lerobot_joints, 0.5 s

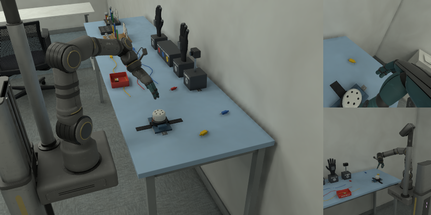R joints -46 -3 -4 112 -38 78 140, 391 139 186, 32 13 -94, 17 -98 -8, 71, tips 13 -2 104, 17 81 105, 4 81 105. Torso joints 513. Base. Camera 96 -962 795, 25 82 -52, 95 -31 -4
{"j1.pos": -46.1, "j2.pos": -3.2, "j3.pos": -4.1, "j4.pos": 112.5, "j5.pos": -38.2, "j6.pos": 78.1, "j7.pos": 140.2, "grip.pos": 88, "thumb_x.pos": 12.7, "thumb_y.pos": -2.4, "thumb_z.pos": 104.2, "index_x.pos": 17.5, "index_y.pos": 81.0, "index_z.pos": 105.5, "middle_x.pos": 3.9, "middle_y.pos": 81.3, "middle_z.pos": 104.9, "t1.pos": 512.8, "forward.pos": 0.0, "left.pos": 0.0, "turn_left.pos": 0.0}

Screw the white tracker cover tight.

{"done": true}
